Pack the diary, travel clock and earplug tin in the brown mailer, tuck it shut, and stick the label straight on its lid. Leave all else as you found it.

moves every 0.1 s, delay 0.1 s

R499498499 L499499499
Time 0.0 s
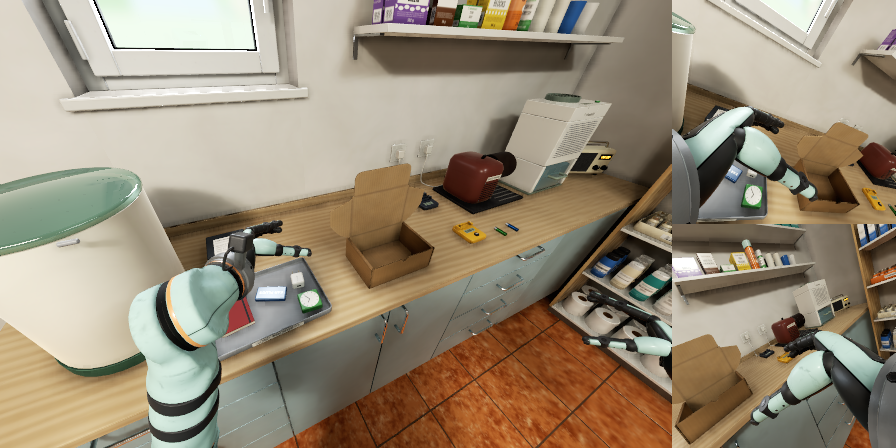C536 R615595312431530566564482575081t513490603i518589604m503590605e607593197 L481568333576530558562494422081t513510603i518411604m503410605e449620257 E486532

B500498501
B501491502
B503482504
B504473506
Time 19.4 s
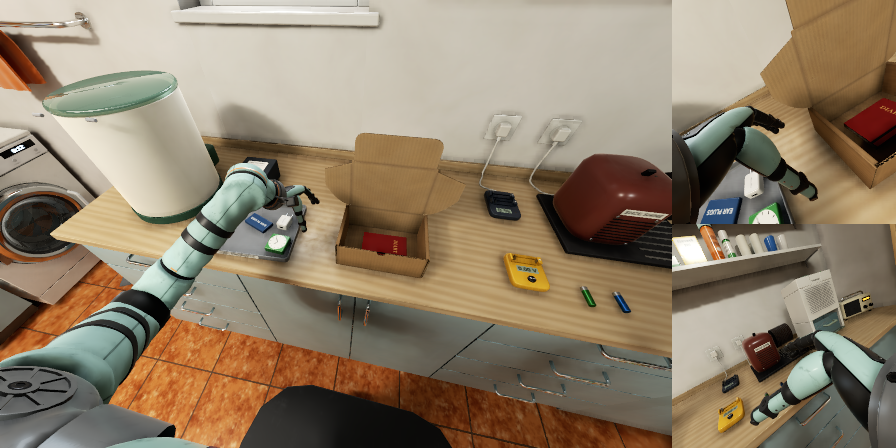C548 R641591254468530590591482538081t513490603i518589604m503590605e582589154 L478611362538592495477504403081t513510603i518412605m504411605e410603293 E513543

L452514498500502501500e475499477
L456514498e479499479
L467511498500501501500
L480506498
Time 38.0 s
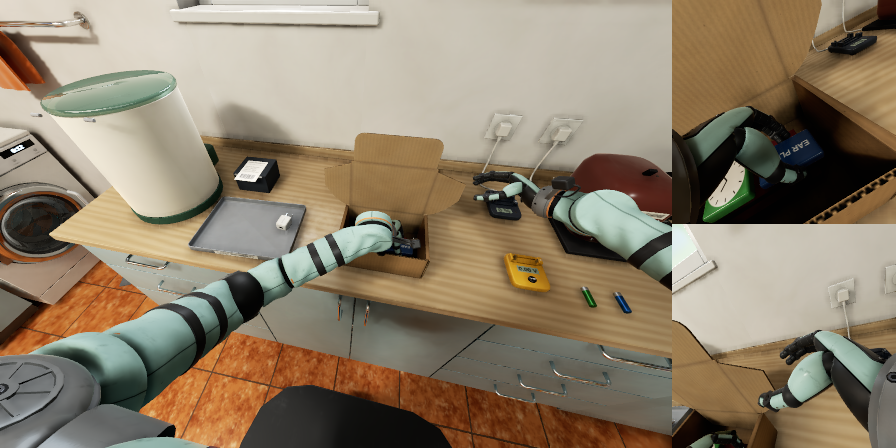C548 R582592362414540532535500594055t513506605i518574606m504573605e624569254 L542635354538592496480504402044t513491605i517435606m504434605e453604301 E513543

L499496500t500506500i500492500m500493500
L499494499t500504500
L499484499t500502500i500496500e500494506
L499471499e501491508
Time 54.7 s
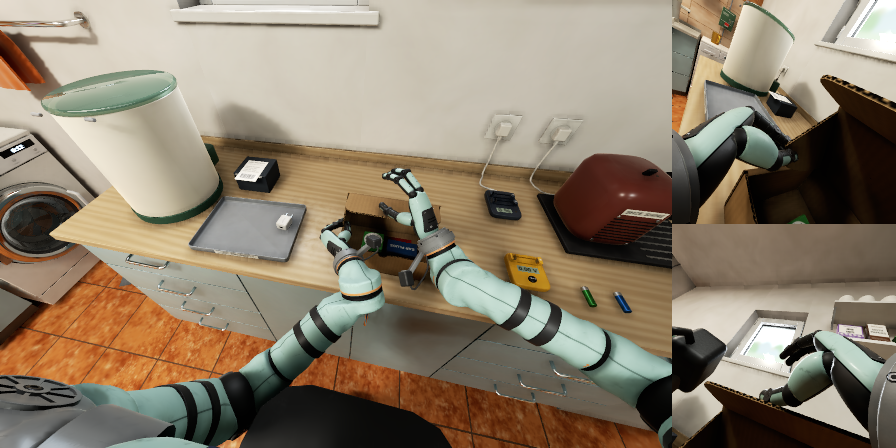C548 R524579343440520577506405529051t514508605i518571605m503571605e607595259 L502610353534525591594500465000t512469604i518459605m504458605e454625264 E513543

R500509507483504502500
R500508507483506500500t498495499
R500507507482507499500t497495499
R499506507482508498500t496494499
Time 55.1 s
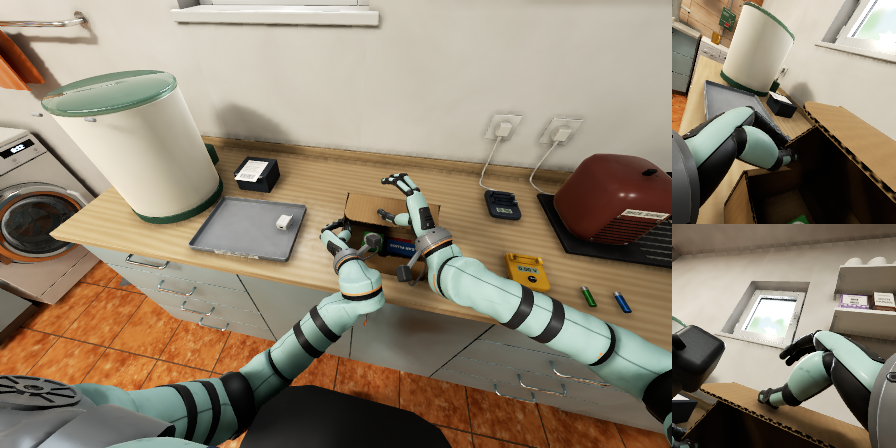C548 R524584346443535575511414549051t515508605i518571605m503571605e608591262 L502610353534525591594500465000t512469604i518459605m504458605e454625264 E513543

R499506507483508497500
R499506506483507497500t495494500 Lt506479491
R500505505482507496500t494494500
R500505505482507496500
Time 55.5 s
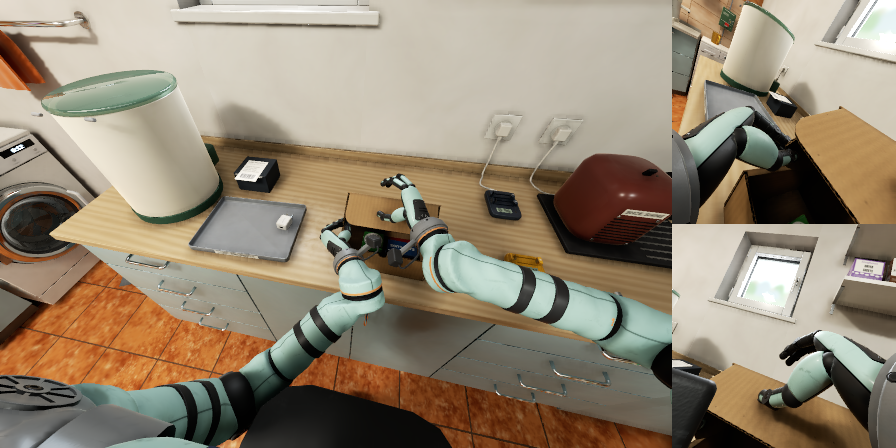C548 R525588349454558567517432571051t515508604i518571605m503571605e608579272 L502610353534525591594500465000t512469604i518459605m504458605e454625264 E513543

R499504505483506496500t494495500
R497503504486504496500t494496499e489500509
R493500502490502496500e469558492
R499501503489503496500t496499499e443594478
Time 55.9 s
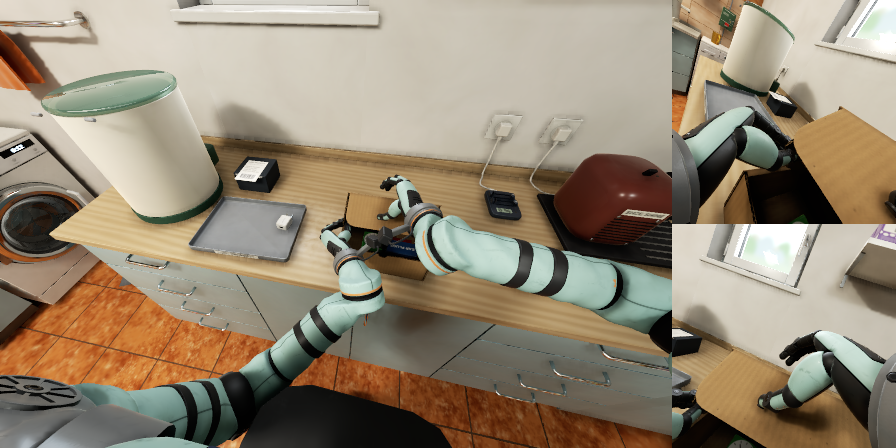C548 R524590351462575554519449584056t511503604i518571605m503571605e601584275 L502611353534525591594500465000t512469604i518459605m504458605e454625264 E513543

R506506506485505496500t499500500e450560488
R505508507483505496500t499502500e467517504
R502507507484504496500t499503500e473503511
R501508506484503497500t499505500e474502510
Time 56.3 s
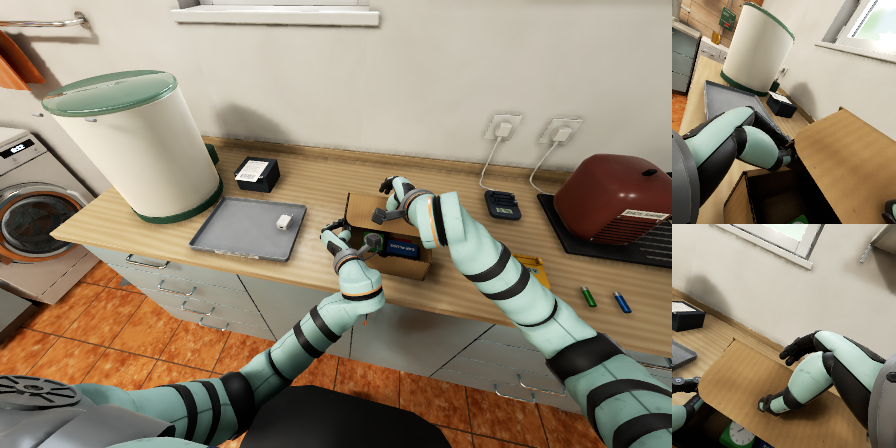C548 R525594352469588536521470593057t511502604i518571605m503571605e583599274 L502610353534525591594500465000t513469604i518459605m504458605e454625264 E513543

R501507506484501500500e474502508
R501507506484501502500t499506501e475502507
R501507506486501503500e478499507
R501507507487500503500t499507501e482496508
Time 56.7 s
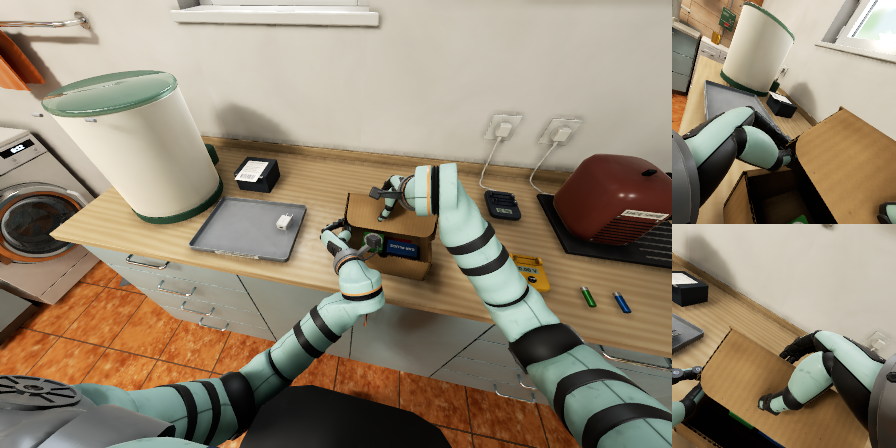C548 R526597354468594513523494597055t512504604i518571605m503571605e573599278 L502610353534525591594500465000t513469604i518459605m504458605e454625264 E513543

R502507506486500503500e484493509
R501506505487500503500t500503500e486492509
R500503503493500502500t501507500i500495500m500496500e492495505
Rt501507500
